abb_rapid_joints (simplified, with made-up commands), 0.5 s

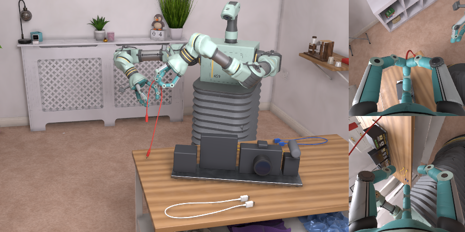R joints 41 83 -35 118 138 -71 -144, 413 -291 190, 26 70 -67, -93 -1 -37, 55, tips 0 -36 146, 30 17 147, -30 17 147. L joints 91 -4 -49 60 -131 97 -122, 612 -171 349, 21 -68 -71, -90 -42 14, 0, tips 0 6 133, 7 -5 133, -7 -5 133. Torso joints 251. Base. Camera 2159 458 854, -88 -31 -36, -34 94 2
T_ROB_R: MoveAbsJ [40.7,82.7,-34.9,118.5,138.3,-70.8,-143.6], v10, fine, tool0;
T_ROB_R: g_MoveTo 54.7;
T_ROB_R: Set_thumb [0.0,-35.9,146.5];
T_ROB_R: Set_index [30.4,17.5,146.5];
T_ROB_R: Set_middle [-30.4,17.5,146.5];
T_ROB_L: MoveAbsJ [90.7,-3.6,-49.1,59.6,-130.8,96.9,-122.0], v10, fine, tool0;
T_ROB_L: g_MoveTo 0.0;
T_ROB_L: Set_thumb [0.0,6.5,133.0];
T_ROB_L: Set_index [7.2,-4.9,133.2];
T_ROB_L: Set_middle [-7.3,-4.6,133.4];
Set_torso [250.5];
Set_base [0.0,0.0,0.0];

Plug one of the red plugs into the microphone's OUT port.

T_ROB_R: MoveAbsJ [50.4,70.2,-39.0,122.4,126.9,-77.6,-123.6], v150, fine, tool0;
T_ROB_R: g_MoveTo 55.1;
T_ROB_R: Set_thumb [0.0,-36.1,146.5];
T_ROB_R: Set_index [30.7,17.6,146.6];
T_ROB_R: Set_middle [-30.7,17.6,146.6];
T_ROB_L: MoveAbsJ [92.4,4.2,-46.5,77.3,-131.8,106.2,-100.8], v150, fine, tool0;
T_ROB_L: g_MoveTo 12.4;
T_ROB_L: Set_thumb [0.0,-10.0,119.2];
T_ROB_L: Set_index [-14.5,8.3,111.4];
T_ROB_L: Set_middle [14.1,8.0,111.5];
Set_base [0.2,0.0,0.0];
